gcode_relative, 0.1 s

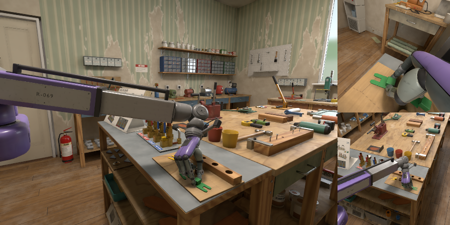R 545 -438 21, 1 -43 -91, -100 -1 0, 0, tips 15 36 121, 15 64 122, 6 34 83, -9 31 76, -17 31 67. Base. Camera 167 -767 323, 62 77 -18, 78 -63 0

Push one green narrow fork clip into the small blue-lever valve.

G91 G1 X0.0 Y0.1 Z5.3
M100 (thumb) -0.1 -3.1 1.2
M100 (index) 0.1 3.6 1.0
M100 (middle) 0.0 -0.6 -1.4
M100 (ring) 0.1 -0.4 -1.2
M100 (little) 0.1 0.1 -1.5
